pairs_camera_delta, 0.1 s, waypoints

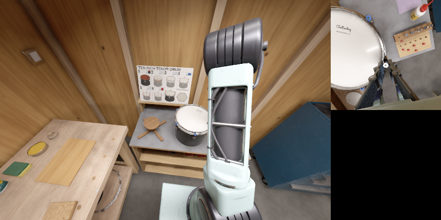R 321 88 713, 0 70 71, 98 14 -14, 16. Base. Camera 808, 0 -70 -71

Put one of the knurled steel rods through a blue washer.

position x=+0 y=+2 z=+3 rotation rx=+0.0 ry=-0.3 rz=-0.1 grip=+7 | base forward=+0 left=+0 turn_left=+0.0
